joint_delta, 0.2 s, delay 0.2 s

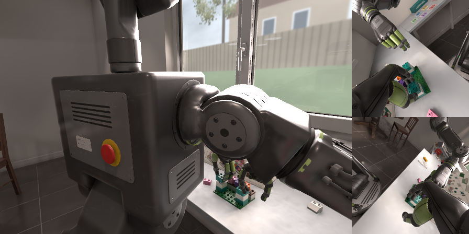R joints 7 63 -17 130 85 -70 -35, 309 -210 869, -1 0 -100, 22 97 0, 40, tips 15 19 124, 24 74 125, 6 74 125, -10 40 66, -22 39 59. L joints 71 16 -89 85 100 -58 -49, 409 -68 833, 0 1 -100, 33 95 1, 26, tips 15 -25 124, 24 -66 126, 6 -66 125, -10 -43 56, -22 -42 51. Torso joints 406. Base. Camera -236 -300 1234, 80 56 -22, 56 -82 -3

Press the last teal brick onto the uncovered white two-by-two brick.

R500500500500500500499500t500500500i500500500m500500500l500500500 L496493499491497502497485t504468488i498517495m500516494r500500500l501500500 B500500500
